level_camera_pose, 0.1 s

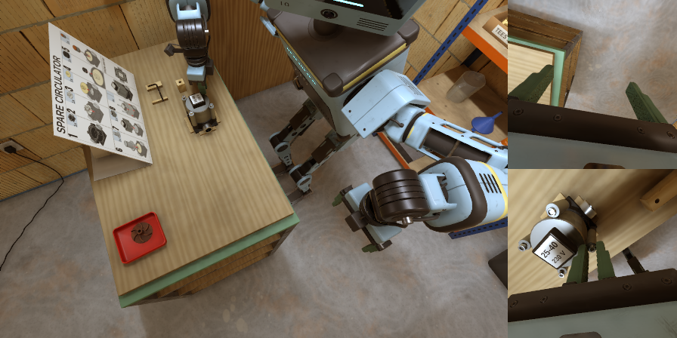R -152 693 613, 0 100 0, 6 0 100, 13. L 247 606 136, 0 100 0, 46 0 -89, 110. Base. Camera 838, 2 91 41, 100 -3 0
R462673403500600500506500600013 L562652284500600500546500411110 B500500500

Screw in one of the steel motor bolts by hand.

R463673404500600500455500589013
